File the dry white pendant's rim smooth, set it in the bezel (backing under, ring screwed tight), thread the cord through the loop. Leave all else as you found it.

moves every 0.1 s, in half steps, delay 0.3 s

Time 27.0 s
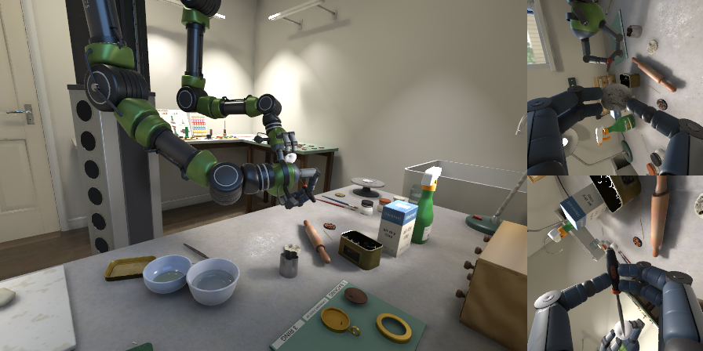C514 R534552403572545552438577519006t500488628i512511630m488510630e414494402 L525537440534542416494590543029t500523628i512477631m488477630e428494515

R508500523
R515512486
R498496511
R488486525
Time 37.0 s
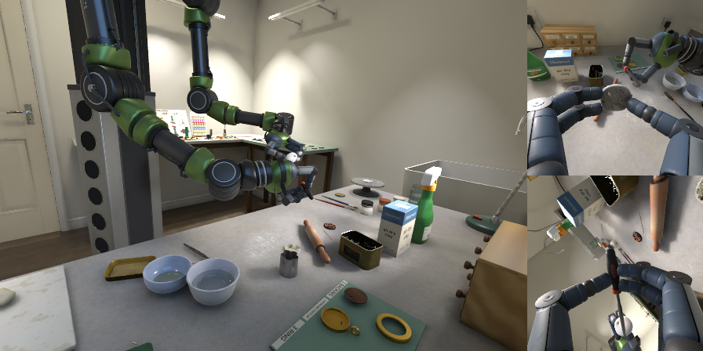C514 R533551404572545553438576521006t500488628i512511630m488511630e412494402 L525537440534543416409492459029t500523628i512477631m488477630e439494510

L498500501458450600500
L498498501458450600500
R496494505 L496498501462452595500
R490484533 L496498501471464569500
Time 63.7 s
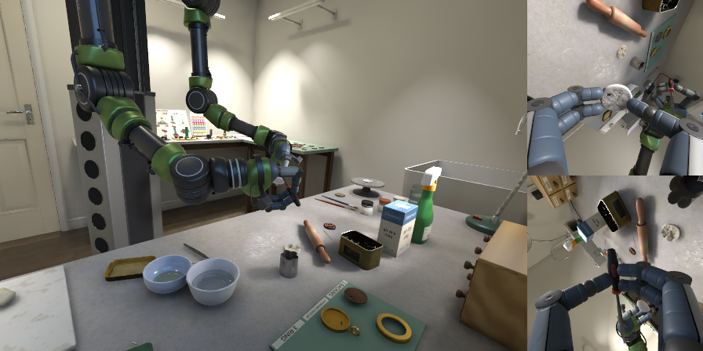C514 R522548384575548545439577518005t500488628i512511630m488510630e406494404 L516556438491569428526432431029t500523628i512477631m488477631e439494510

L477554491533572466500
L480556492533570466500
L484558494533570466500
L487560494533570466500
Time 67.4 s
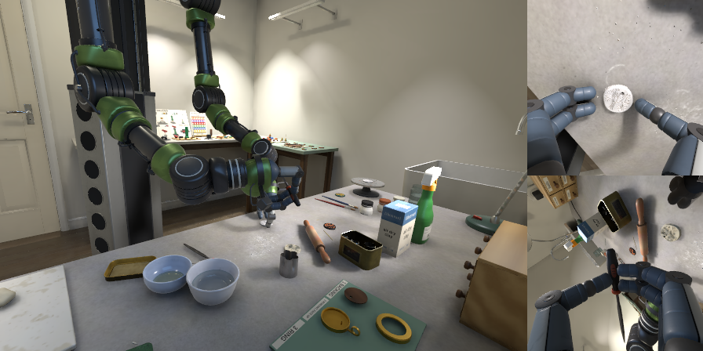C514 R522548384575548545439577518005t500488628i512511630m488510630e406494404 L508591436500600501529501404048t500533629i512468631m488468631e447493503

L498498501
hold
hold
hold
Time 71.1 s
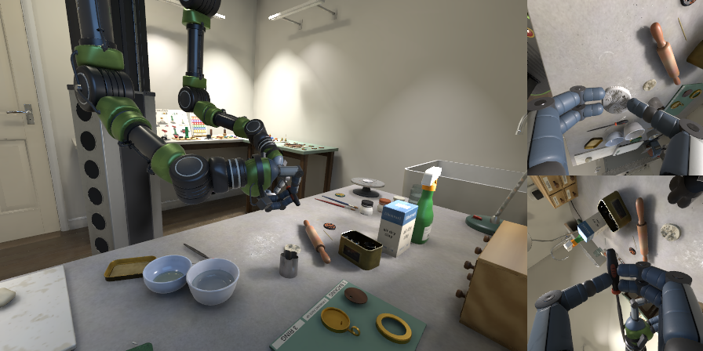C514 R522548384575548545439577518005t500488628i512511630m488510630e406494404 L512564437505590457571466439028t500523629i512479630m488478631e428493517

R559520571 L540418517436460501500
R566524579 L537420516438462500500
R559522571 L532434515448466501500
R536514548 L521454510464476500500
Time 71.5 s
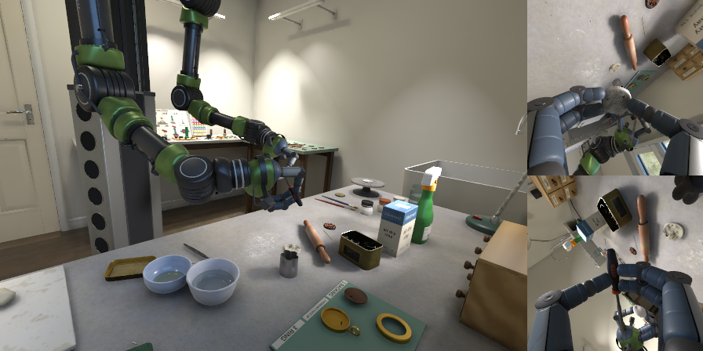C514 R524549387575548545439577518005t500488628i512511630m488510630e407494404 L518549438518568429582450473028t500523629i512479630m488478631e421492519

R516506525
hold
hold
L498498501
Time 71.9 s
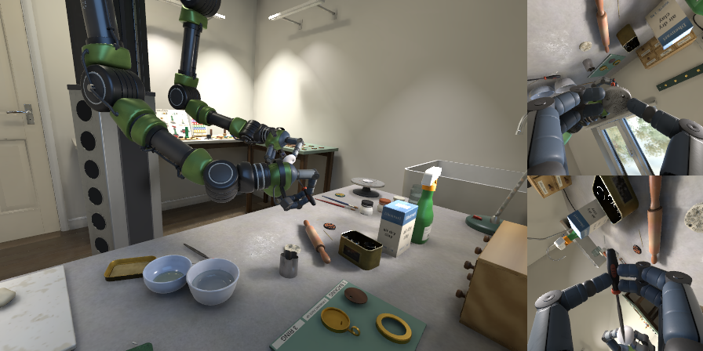C514 R534553398575548545439577518005t500488628i512511630m488510630e413494402 L524538440532545417585447504028t500523629i512479630m488478631e418492520

R498498501
R494490513
R488480529497498499500
R480468556
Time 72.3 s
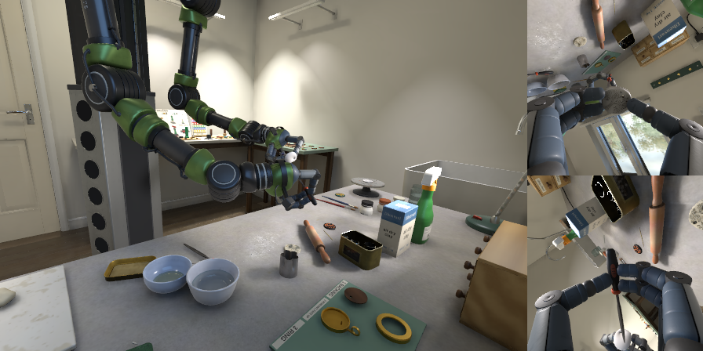C514 R535553399575548545439577518005t500488628i512511630m488510630e413494402 L525537440534542416584447508028t500523629i512479630m488478631e418492520

R476460580 L498498501t500487493i500509496m500510496
R470452611
R468448626
R486474576i500492496m500492495
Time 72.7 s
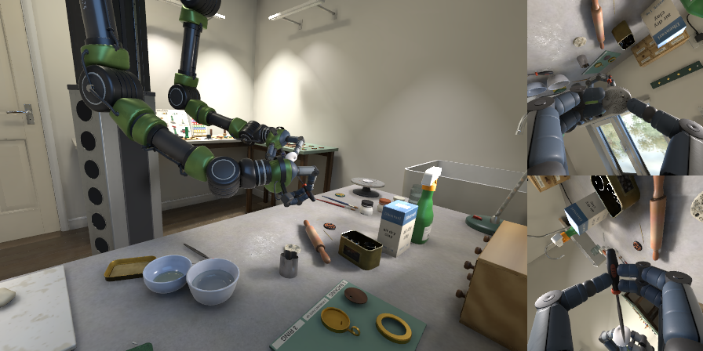C514 R534551403575549545439577517005t500488628i512511630m488510630e410494403 L525537440534542416584447508028t500523629i512479630m488478631e418492520

R511508502
R510510486
R493488522
R490490521
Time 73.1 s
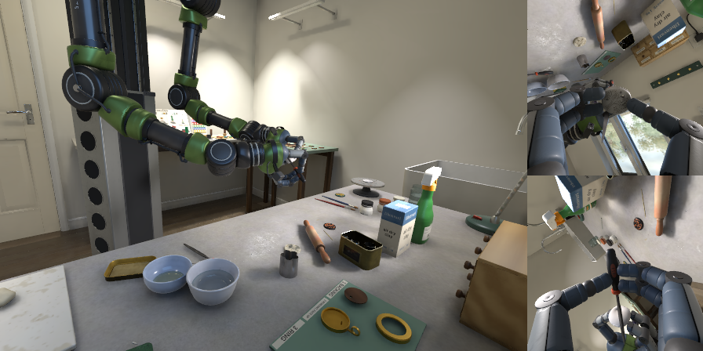C514 R529544420575549545439578517005t500488628i512511630m488510630e399494406 L525537440534542416584447508028t500523628i512479631m488478631e418492520

R507510481
R505508482
R490486521
R490490521
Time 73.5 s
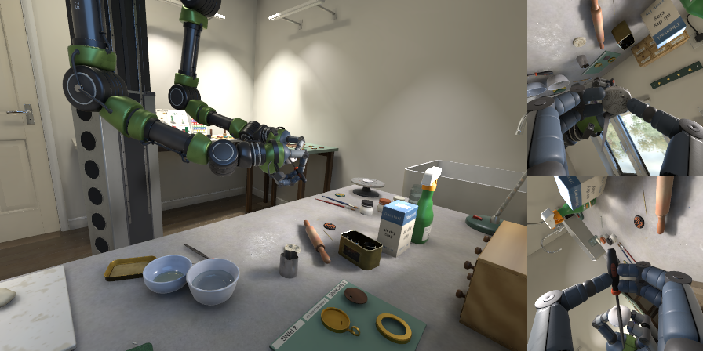C514 R530544421575549546439577517005t500488628i512511630m488510629e400494406 L525537440534542416585447508028t500523628i512479631m488478631e418492520

R507510478
R506508480
R490488521
R490490521
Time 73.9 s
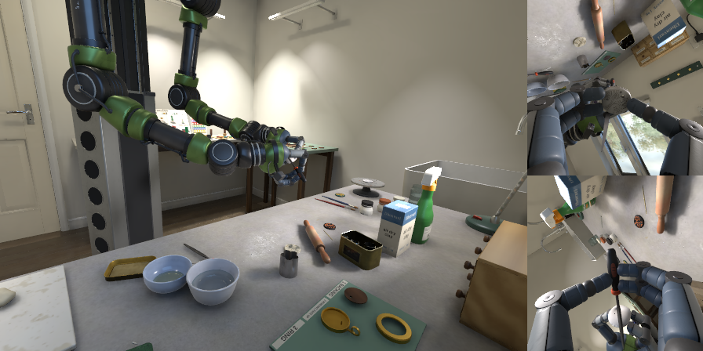C514 R530544421575549546439578517005t500488628i512511630m488510629e400494406 L525537440534542416585447508028t500523628i512479631m488478631e418492520

R507510481
R507508481
R490486521i500491494
R490490521
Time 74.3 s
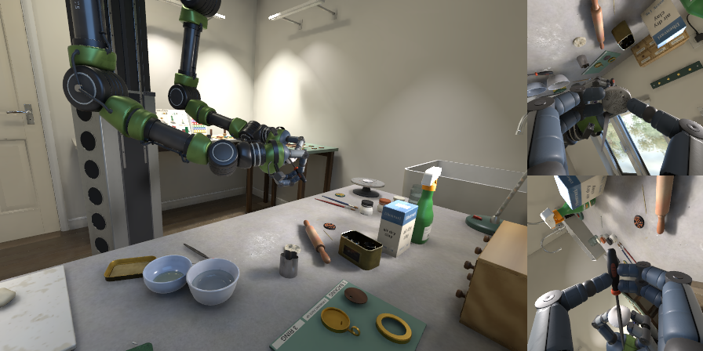C514 R530544421575549546439578517005t500488628i512511630m488510629e400494406 L525537440534542416585447508028t500523628i512479631m488478631e418492520

R506510480
R507508481
R490486521
R490490521
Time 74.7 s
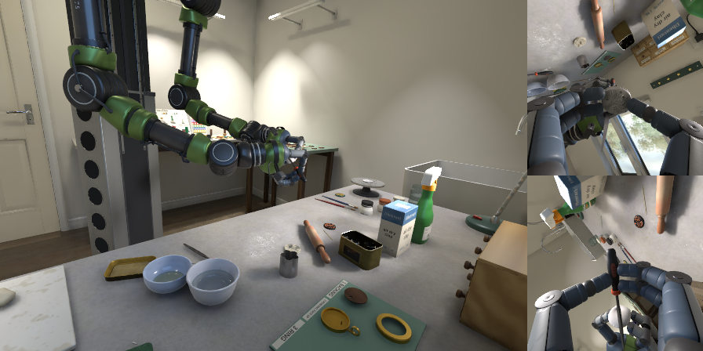C514 R530544421575549546439578517005t500488628i512511630m488510629e400494406 L525537440534542416585447508028t500523628i512479631m488478631e418492520

R506510480 L497498499501502497500
R506508480 L496498501508510480500
R487488520 L497498499519522456500
R487490520 L500498500526532435500
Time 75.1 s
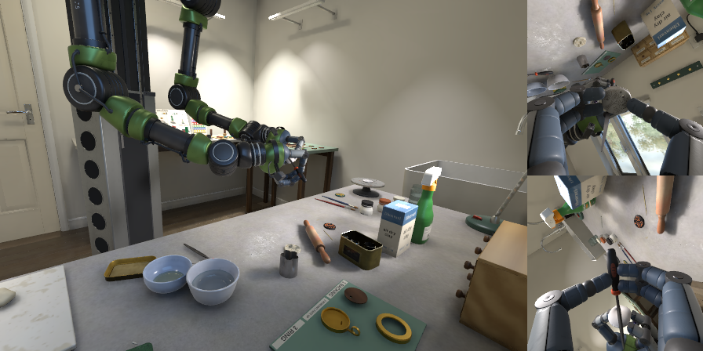C514 R530544421575549546439578517005t500488628i512511630m488510629e400494406 L525537440534542416585447508028t500523628i512479631m488478631e418492520

R504512481 L498498501528538426500
R504510481 L496500501522530442500
R487488520 L497502499513518465500
R490490521
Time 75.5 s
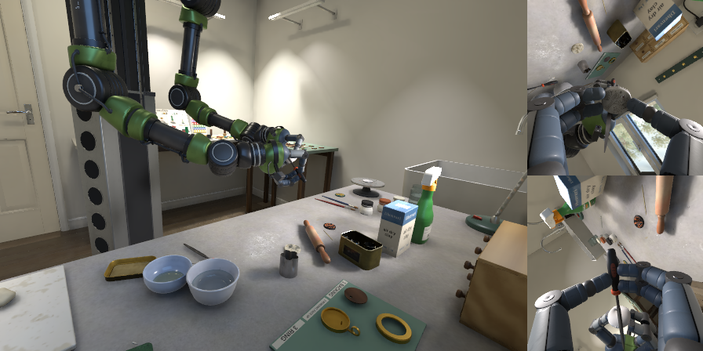C514 R530544421575549546439578517005t500488628i512511630m488510629e400494406 L525537440534543416574432496028t500523628i512479631m488478631e419492518

R507510481m500493497
R507508481
R490488521
R490490521
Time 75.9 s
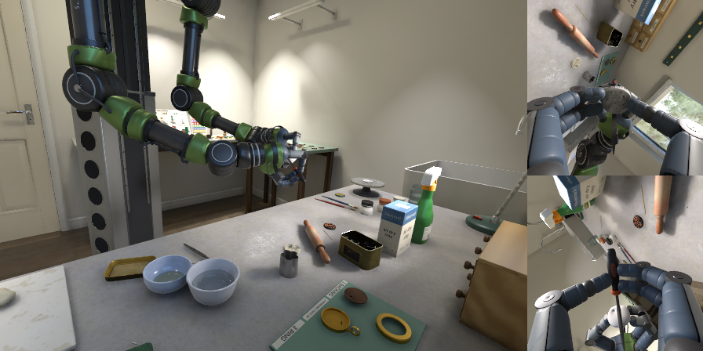C514 R530545421575549546439578517005t500488628i512511630m488510629e399494406 L525537440534542416553417480028t500523628i512479631m488478631e422493516

R508510480
R507508481
R490486521
R489490519
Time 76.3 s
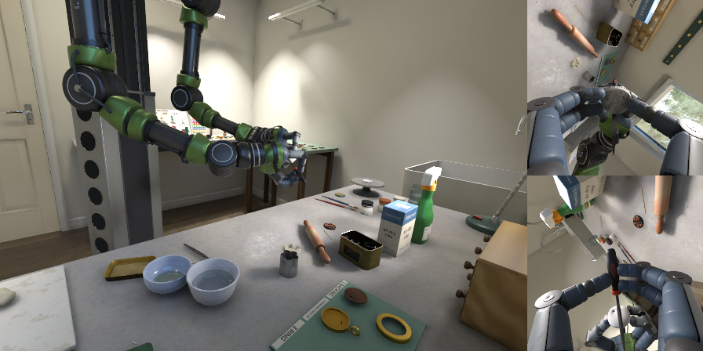C514 R530545421575549546439578517005t500488628i512511630m488510629e399494406 L525537440534542416552417480028t500523628i512479631m488478631e422493516

R506510480
R507508481
R490488521500502500500 L498498501
R490490521
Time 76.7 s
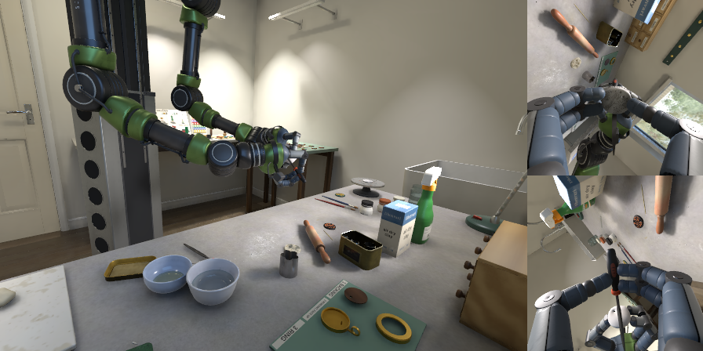C514 R530545421575549546439578517005t500488628i512511630m488510629e400494406 L525537440534542416552417480028t500523628i512479631m488478631e422493516

R507512478
R522524450
R519522456
hold
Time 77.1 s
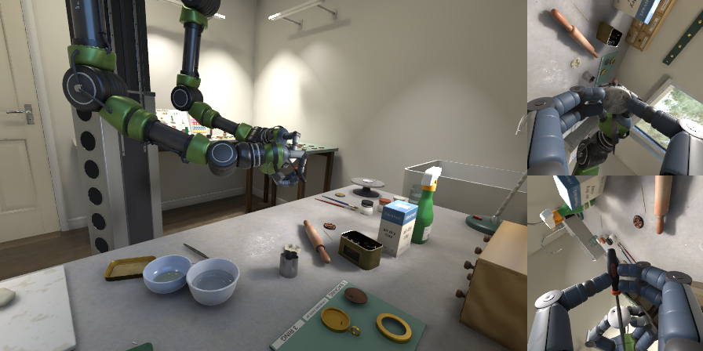C514 R530545421575549545439577517005t500488628i512511630m488510629e399494406 L525537440534542416552417480028t500523628i512479631m488478631e422493516

hold
hold
R497498499
hold
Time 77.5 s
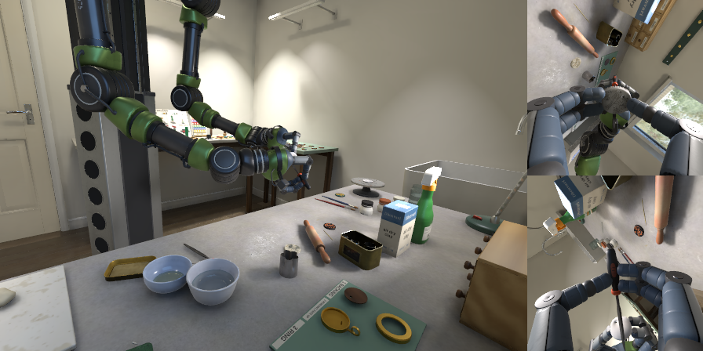C514 R533548415575548545439578517005t500488628i512511630m488510629e405494405 L525537440534542416552417480028t500523628i512479631m488478631e422493516

R498498501
R485482532
R469464566
R478476543 L497498499
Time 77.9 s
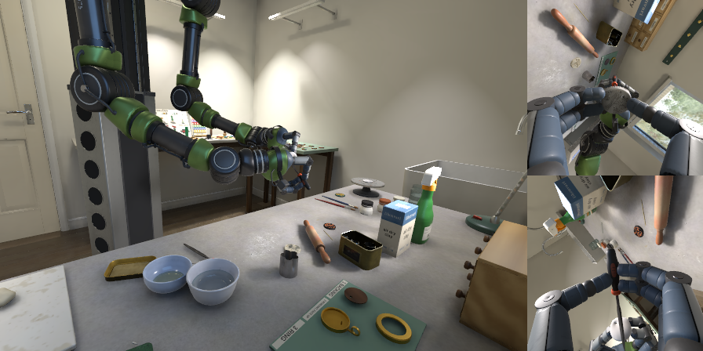C514 R533548414575548545439578517005t500488628i512511630m488510629e405494405 L525537440534542416552417480028t500523628i512479631m488478631e422493516

R505508482
R521530426
R523536404 L499500498503502498500
R511528414 L502500499513514472500
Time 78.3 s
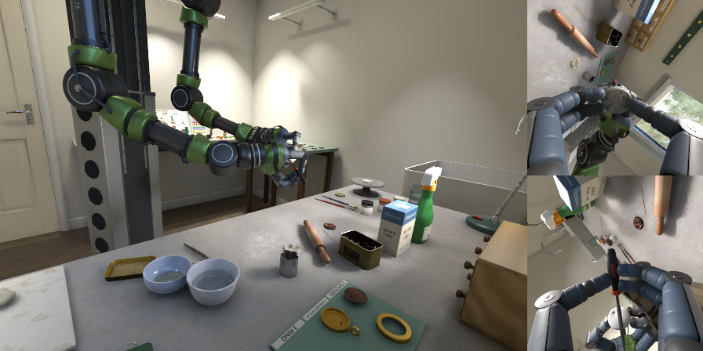C514 R530545421575549545439577517005t500488628i512511630m488510629e399494406 L525537440534542416552417480028t500523628i512479631m488478631e422493516

R502520434 L500498500526532437500
R497510459 L497498502538546408500
L496498501542554393500
R498502494 L497500502545558389500
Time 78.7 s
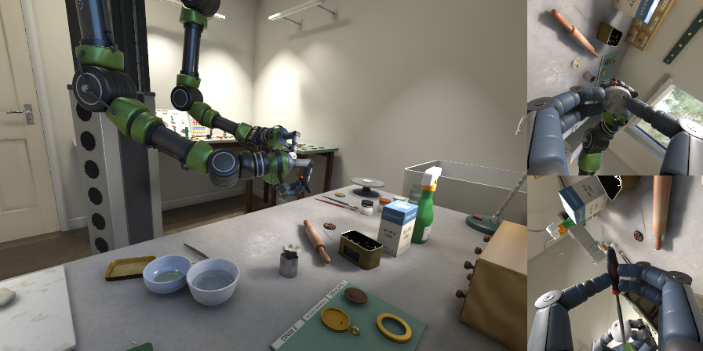C514 R533549409575548545439578517005t500488628i512511630m488510630e407494404 L525537440534542416550416478028t500523628i512479631m488478631e422493515

L498500501546558388500
L498500501546558388500
L498500501546558388500t500487492i500509497
L498498501546558388500
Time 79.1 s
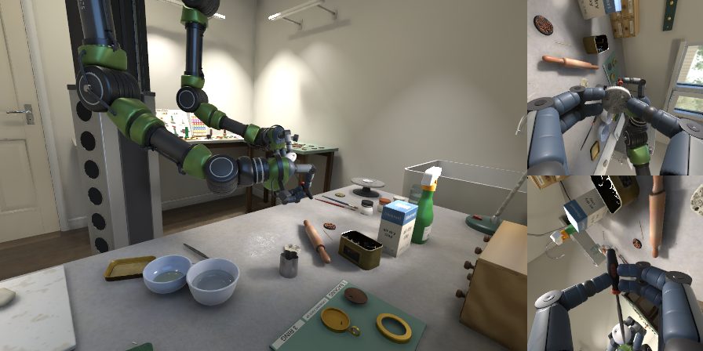C514 R533551404575548545439578517005t500488628i512511630m488510630e409494404 L525536440535542416492412453028t500523628i512479631m488478631e430494512

L498498501546558388500
L498498501547558390500
R499500503 L497498499549558389500
L497498499549558389500
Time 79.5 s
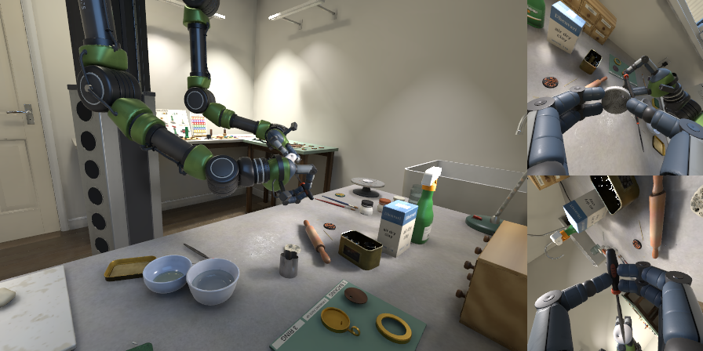C514 R533551403575549545439578517005t500488628i512511630m488510630e409494404 L525537440535542416431451447028t500523628i512479631m488477631e437494510

R501498504 L498498501547556390500
R492488527 L498498501536544416500
R482474560 L498498501520526451500
R472458600
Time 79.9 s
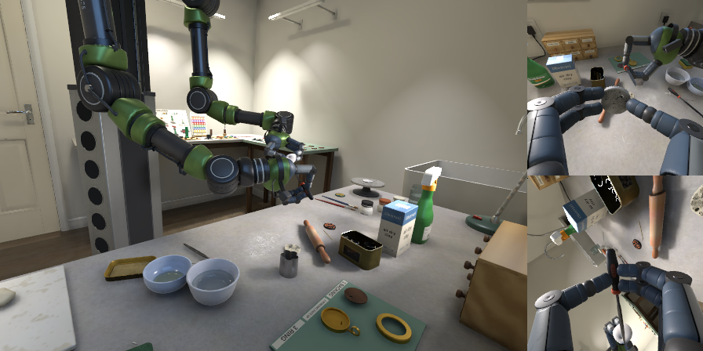C514 R533551404575549545439578517005t500488628i512511630m488510630e409494404 L525537440534542416406516470028t500522627i512478632m488477632e439494510

R467450625
R487472578
R511508505
R511510488
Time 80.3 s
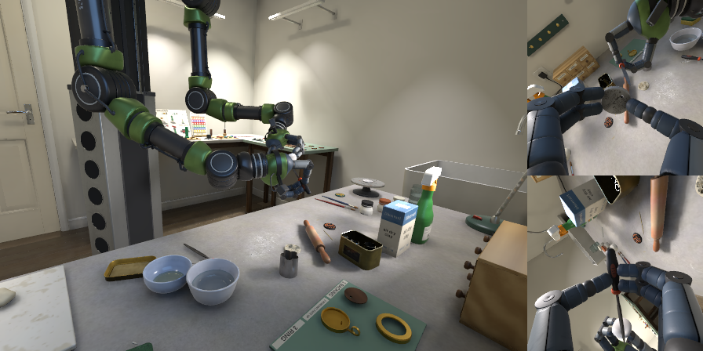C514 R532548411575549545439578517005t500488628i512511630m488510630e404494405 L525537440534542416415553492028t500522627i512478632m488477632e438494510

R492490520
R490490518
R506510480
R505506482 Lt500488494i500511495
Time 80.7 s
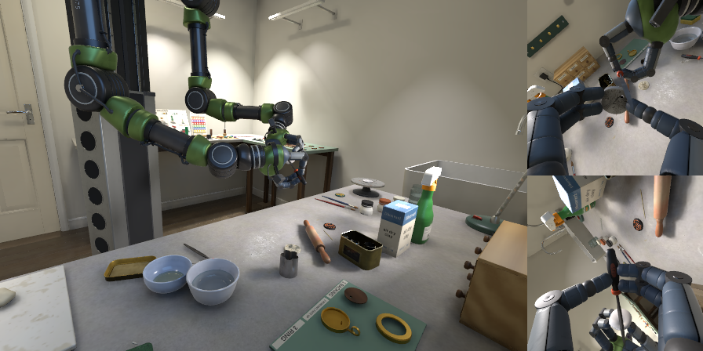C514 R531546418575549545439578517005t500488628i512511630m488510630e402494405 L525536440534542416416553493028t500522627i512478632m488477632e438494510

R488486522
R490490521
R508512480
R508508480
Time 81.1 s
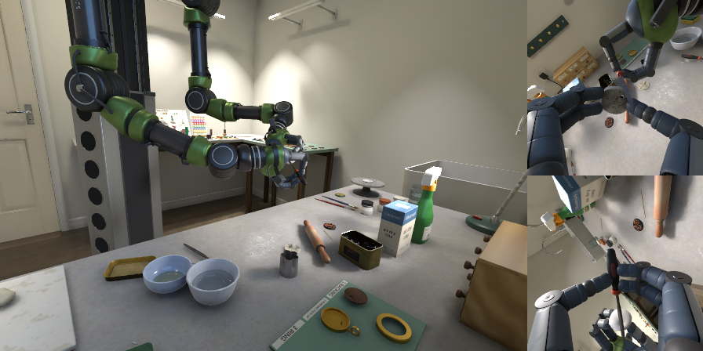C514 R531546418575548545440578517005t500488628i512511630m488510630e402494405 L525536440534542416415553493028t500522627i512478632m488477632e438494510

R490488521
R489490519
R507510481
R507508481
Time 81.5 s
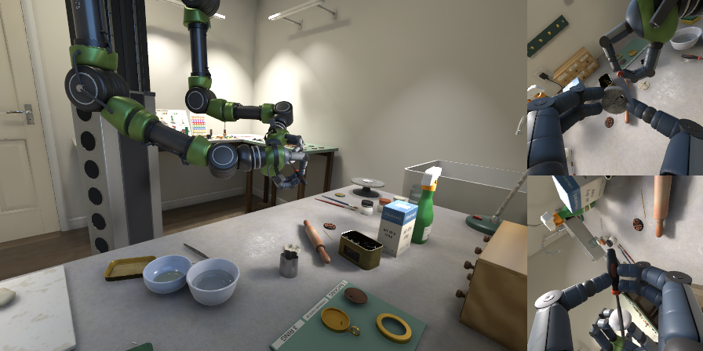C514 R531546418575548545440578517005t500488628i512511630m488510630e402494405 L525536440534542416415553492028t500522627i512478632m488477632e438494510

R490486521
R489490519
R507510478
R507508481
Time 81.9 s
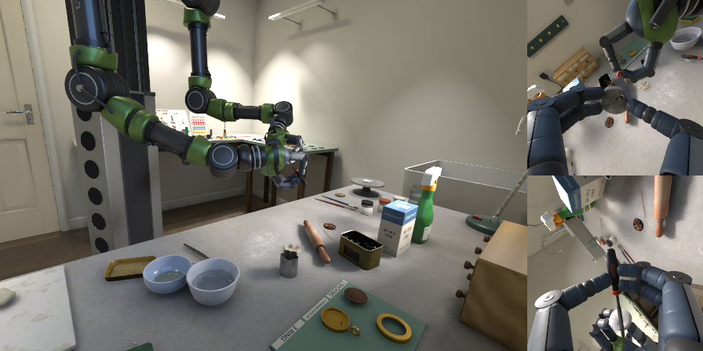C514 R531546418575548545440578517005t500488628i512511630m488510630e402494405 L525536440534542416415553492028t500522627i512478632m488477632e438494510

R490488521 Lt500489495
R490490521
R507510481 L497498502501500497500
R507508481 L497498502507510478500
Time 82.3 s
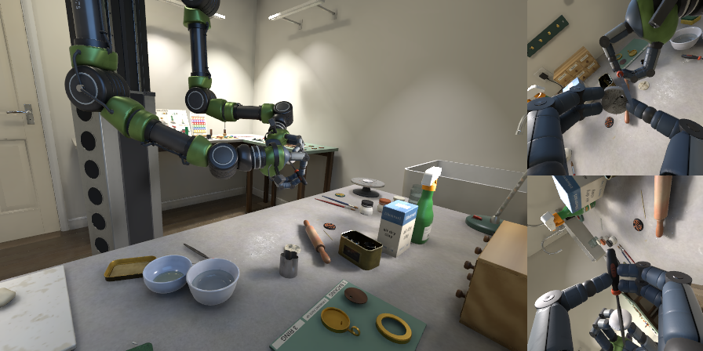C514 R531546418575548545440578517005t500488628i512511630m488510630e402494405 L525536440534542416415553492028t500522627i512478632m488477632e438494510

R488486522 L498500501517522457500
R474472551 L499500498518524455500
R475474545 L496498501514516470500
hold
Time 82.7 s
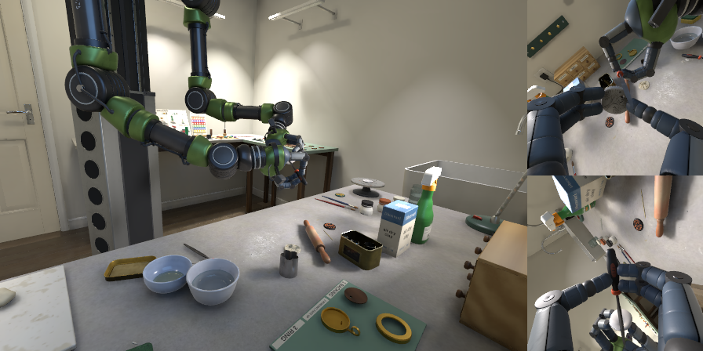C514 R531546418575548545440578517005t500488628i512511630m488510630e402494405 L525536440534542416417555494028t500523628i512479632m488477631e438494510

hold
hold
hold
hold
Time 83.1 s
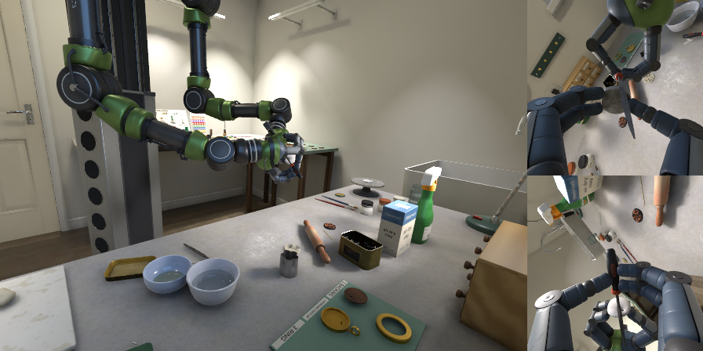C514 R528543425575549545439578517005t500488628i512511630m488510630e397494405 L525536440534542416429570507028t500523628i512479632m488477631e436494511

R517520460 L497498499510512475500
R528534434 L497498499518522455500
R516516466 L497498499518522455500
R490488518
